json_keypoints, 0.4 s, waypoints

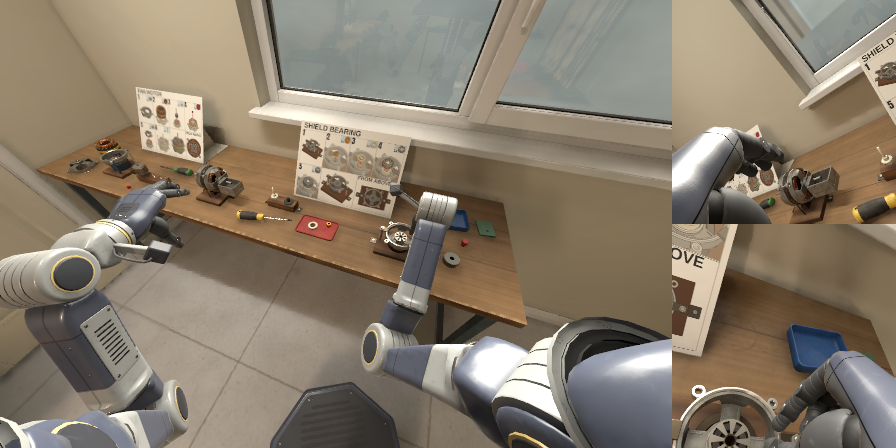R 525 -312 115, 13 11 -98, 66 -75 0, 0, tips 15 37 125, 16 58 126, 7 44 74, -10 40 66, -22 39 60. L 497 282 285, 54 -5 -84, -83 8 -55, 96, tips 15 12 123, 21 -106 124, 4 -106 125, -13 -107 122, -28 -104 102. Base. Camera 111 -11 641, 66 -9 -74, -14 -99 0
{"right": {"points": [509.4, -325.8, 233.4, 518.5, -304.8, 115.2, 531.8, -319.7, 115.2], "thumb": [15.2, 36.8, 124.6], "index": [16.0, 58.0, 125.8], "middle": [6.6, 43.7, 74.2], "ring": [-10.0, 40.4, 65.8], "little": [-21.6, 38.7, 59.7]}, "left": {"points": [431.5, 287.4, 385.6, 448.3, 286.2, 253.4, 545.1, 276.9, 316.7], "thumb": [15.1, 12.0, 123.1], "index": [21.1, -105.7, 124.2], "middle": [4.0, -106.2, 125.3], "ring": [-12.5, -106.9, 121.5], "little": [-28.1, -104.4, 102.2]}, "base": [0.0, 0.0, 0.000]}

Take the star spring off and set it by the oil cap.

{"right": {"points": [541.3, -292.7, 221.5, 528.0, -272.6, 101.5, 561.8, -307.2, 101.7], "thumb": [15.2, 16.7, 124.6], "index": [15.4, 76.5, 125.9], "middle": [6.6, 43.7, 74.3], "ring": [-10.1, 40.4, 65.9], "little": [-21.3, 38.7, 59.8]}, "left": {"points": [432.0, 288.0, 385.3, 448.7, 286.6, 253.1, 545.5, 277.4, 316.3]}, "base": [-0.1, 0.0, 0.000]}
